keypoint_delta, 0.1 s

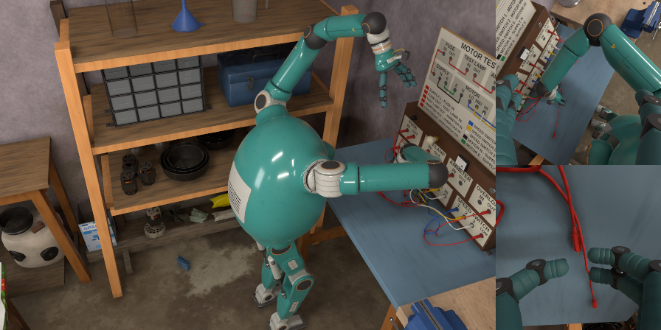R 591 1290 1335, -17 97 19, -89 -7 -46, 19, tips 0 -19 129, 12 17 131, -12 18 130. L 483 737 1198, 42 85 -32, -73 11 -67, 126, tips 0 75 145, 12 -74 147, -12 -74 147. Base. Camera 1350, 0 66 75, 100 0 0

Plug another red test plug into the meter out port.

R500521499494499500502499503t500500500i500500500m500500500 L500500500501501500501501500 B500500500
